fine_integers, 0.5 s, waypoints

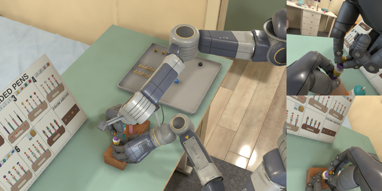R 575 18 156, 0 1 -100, 64 -77 0, 4, tips 14 36 125, 24 57 126, 7 54 124, -10 41 60, -22 40 55. L 578 16 86, 73 -37 -57, -45 -89 0, 3, tips 15 -38 124, 21 -55 125, 4 -59 126, -12 -48 120, -28 -52 109. Base. Camera 393 808 1111, 9 -71 -70, -99 -12 0
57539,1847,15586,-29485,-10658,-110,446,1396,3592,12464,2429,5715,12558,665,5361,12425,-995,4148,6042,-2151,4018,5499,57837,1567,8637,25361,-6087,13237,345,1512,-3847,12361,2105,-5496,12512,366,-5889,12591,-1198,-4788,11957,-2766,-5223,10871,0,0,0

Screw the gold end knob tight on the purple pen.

57446,1739,15492,-30049,-8932,-11,0,1766,4101,12343,2300,5461,12516,663,5325,12407,-1008,4118,6068,-2116,4017,5494,57710,1502,8613,25344,-6054,13239,0,1617,-5374,11793,2088,-4830,12221,461,-4686,11991,-1196,-4970,12050,-2788,-5235,10876,-16,-15,1
